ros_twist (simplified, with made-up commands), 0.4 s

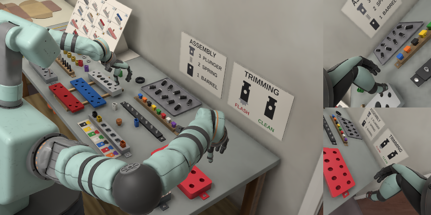R 452 -425 193, 0 -1 -100, 99 17 0, 37, tips 13 14 105, 18 65 105, 3 64 106. L 641 194 71, 1 0 -100, -99 17 -1, 36, tips 13 -15 105, 18 -63 105, 3 -64 106. Base. Camera -229 -843 934, 59 55 -60, 69 -72 3

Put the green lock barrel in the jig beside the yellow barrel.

right_twist: {linear: {x: 0.000, y: 0.000, z: 0.000}, angular: {x: 0.00, y: 0.00, z: 0.00}}
right_gripper: {position: 0.038}
right_thumb: {thumb_x: 0.000, thumb_y: 0.000, thumb_z: 0.000}
right_index: {index_x: 0.000, index_y: 0.000, index_z: 0.000}
right_middle: {middle_x: 0.000, middle_y: 0.000, middle_z: 0.000}
left_twist: {linear: {x: 0.136, y: 0.062, z: 0.000}, angular: {x: -0.01, y: 0.02, z: 0.17}}
left_gripper: {position: 0.035}
left_thumb: {thumb_x: 0.000, thumb_y: 0.000, thumb_z: 0.000}
left_index: {index_x: 0.000, index_y: 0.000, index_z: 0.000}
left_middle: {middle_x: 0.000, middle_y: 0.000, middle_z: 0.000}
cmd_vel: {linear: {x: 0.000, y: 0.000}, angular: {z: 0.000}}
